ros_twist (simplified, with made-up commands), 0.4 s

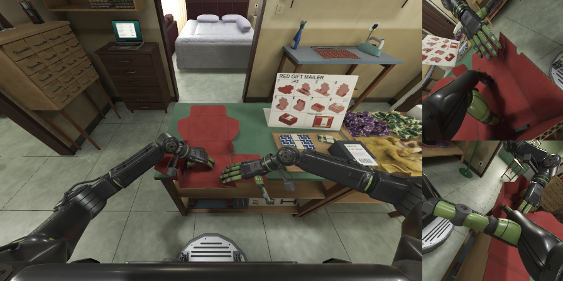R 364 -146 817, 0 7 -100, 0 100 7, 96, tips 122 2 32, 26 142 99, 4 154 101, -18 144 98, -38 123 85. L 439 50 816, 11 0 -99, -6 100 -1, 81, tips 14 0 124, 23 -97 125, 6 -94 125, -10 -41 65, -21 -39 58. Base. Head 0 49. Camera 98 -1 1401, 66 0 -75, 0 -100 0

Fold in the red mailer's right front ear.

right_twist: {linear: {x: 0.008, y: -0.013, z: 0.012}, angular: {x: 0.05, y: 0.00, z: -0.04}}
right_gripper: {position: 0.096}
right_thumb: {thumb_x: 0.000, thumb_y: 0.000, thumb_z: 0.000}
right_index: {index_x: 0.009, index_y: 0.012, index_z: -0.017}
right_middle: {middle_x: 0.000, middle_y: -0.003, middle_z: -0.001}
right_ring: {ring_x: 0.000, ring_y: 0.000, ring_z: 0.000}
right_little: {little_x: 0.000, little_y: -0.003, little_z: 0.000}
left_twist: {linear: {x: 0.000, y: 0.000, z: 0.000}, angular: {x: 0.00, y: 0.00, z: 0.00}}
left_gripper: {position: 0.079}
left_thumb: {thumb_x: 0.000, thumb_y: 0.000, thumb_z: 0.000}
left_index: {index_x: 0.000, index_y: 0.000, index_z: 0.000}
left_middle: {middle_x: 0.000, middle_y: 0.000, middle_z: 0.000}
left_ring: {ring_x: 0.000, ring_y: 0.000, ring_z: 0.000}
left_little: {little_x: 0.000, little_y: 0.000, little_z: 0.000}
cmd_vel: {linear: {x: 0.000, y: 0.000}, angular: {z: 0.000}}
head: {pan: 0.00, tilt: 0.00}
